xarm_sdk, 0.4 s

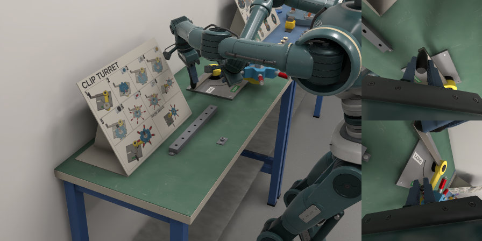R 460 -40 95, 49 -56 -67, 65 -28 71, 10. L 561 9 87, -16 -19 -97, 77 -64 0, 24. Base. Camera -219 1357 798, 46 -74 -50, -85 -53 1
right.set_servo_cartesian([460.2, -39.9, 94.5, 133.2, 13.4, 53.1])
right.set_gripper_position(75)
left.set_servo_cartesian([560.6, 8.8, 87.4, -179.9, 14.7, 50.5])
left.set_gripper_position(186)
base.move(0.0, 0.0, 0.0)

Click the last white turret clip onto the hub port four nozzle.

right.set_servo_cartesian([455.2, -54.3, 91.7, 133.3, 13.4, 53.1])
right.set_gripper_position(0)
left.set_servo_cartesian([565.0, 9.3, 87.5, -180.4, 14.4, 50.7])
left.set_gripper_position(0)
